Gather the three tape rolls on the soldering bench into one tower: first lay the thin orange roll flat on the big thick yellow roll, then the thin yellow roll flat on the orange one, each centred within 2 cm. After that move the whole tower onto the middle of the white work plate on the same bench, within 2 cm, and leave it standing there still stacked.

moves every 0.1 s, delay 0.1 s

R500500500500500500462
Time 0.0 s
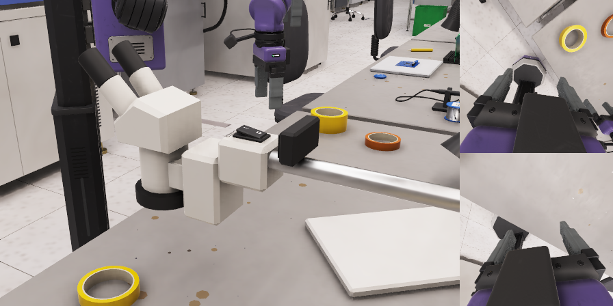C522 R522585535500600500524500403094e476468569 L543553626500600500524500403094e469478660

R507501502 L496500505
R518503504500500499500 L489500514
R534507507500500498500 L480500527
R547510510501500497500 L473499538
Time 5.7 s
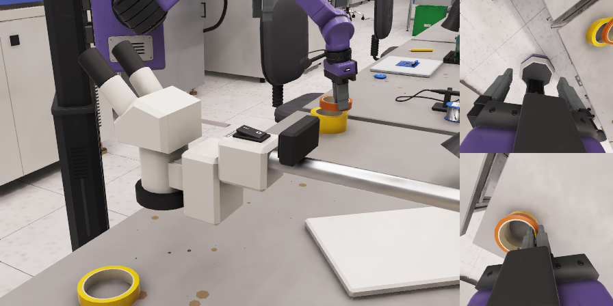C522 R576604584515599504524500403009e504495578 L525553651500600500524500403094e451467677

R499511503e505505496
hold
R500501500
hold
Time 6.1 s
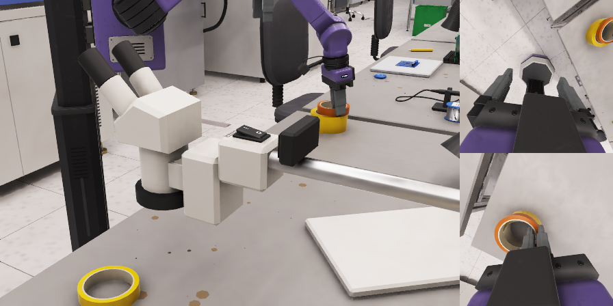C522 R576608585515599504524500403009e506497577 L525553651500600500524500403094e451467677

hold
R496499500
R493498500e498493497
R490498500e498492495
R490500500e499493494
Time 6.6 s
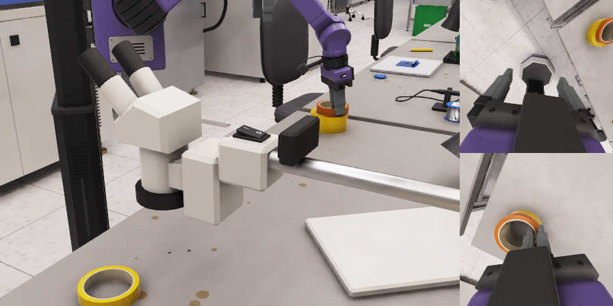C522 R575608585515599504524500403009e505496577 L525553651500600500524500403094e451467677

R493501499
hold
hold
hold
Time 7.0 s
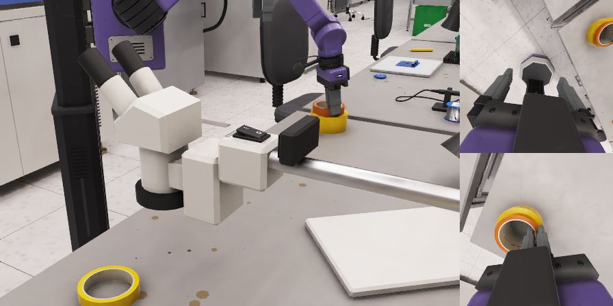C522 R572608585515599504524500403009e505494576 L525553651500600500524500403094e451467677

R500500500500500500533
hold
hold
hold
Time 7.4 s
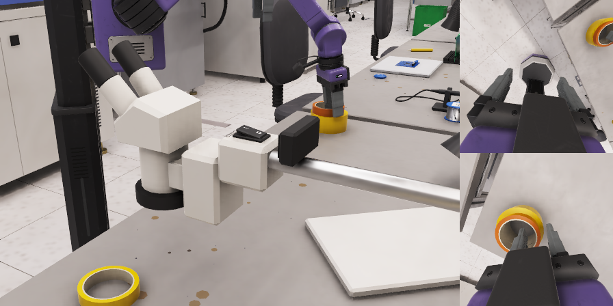C522 R572608585515599504524500403042e505494576 L525553651500600500524500403094e451467677

R499498500500500500515
R498487500
R496475497500501499500
R495465484500506497500
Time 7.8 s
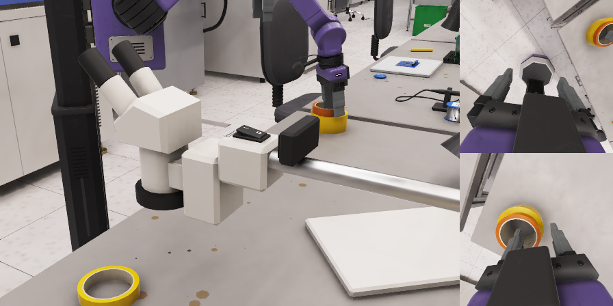C522 R572606585515599504524500403057e504494576 L525553651500600500524500403094e451467677

R493465468501511495500
R495476450501515494500
R497491438501516493500
R498503431501517493500
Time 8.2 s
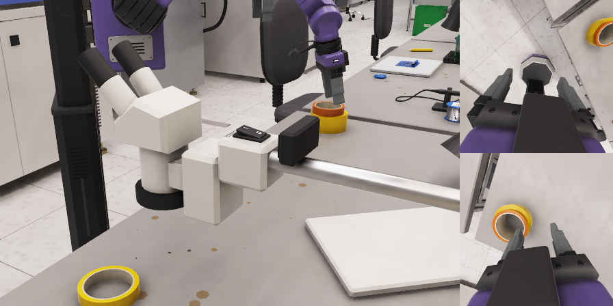C522 R570596572522597502510500400057e498483570 L525553651500600500524500403094e451467677

R498507429500517492500
R496507429500517492500
R493507429499517492500
R489508429499517492500
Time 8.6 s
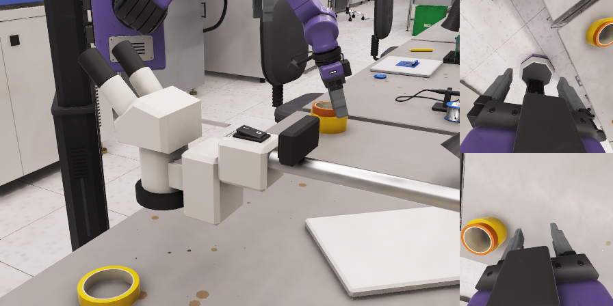C522 R569598551530595498493501400057e499481561 L525553651500600500524500403094e451467677

R486508430498517492500
R482508431497517492500
R479508432497517492500
R475508433497518493500
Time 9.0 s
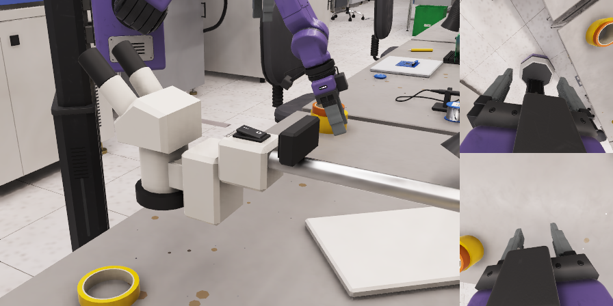C522 R564600527538592490473500404057e500479547 L525553651500600500524500403094e451467677

R473508434497518493500
R470509435496517493500
R468509436496517493500
R465509437496517493500e484506450
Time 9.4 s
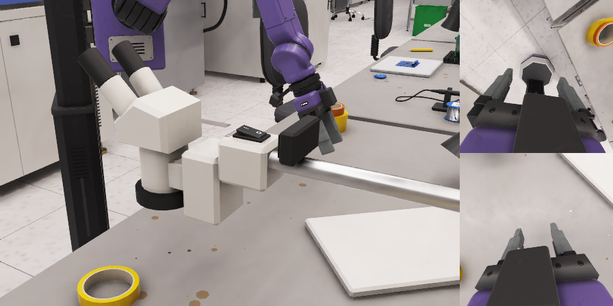C522 R555603505542588479454500411057e498479532 L525553651500600500524500403094e451467677

R462509438495517493500e481507451
R458508441495517493500
R455508444494517494500
R451507447494518494500
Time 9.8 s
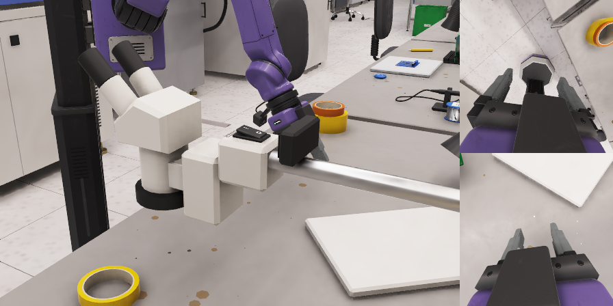C522 R541606484544583466438500422057e491481515 L525553651500600500524500403094e451467677

R448506450494518495500e487507478
R444505454494518495500e496506489
R441504458494517495500e507506499
R438503462493517495500e514508503
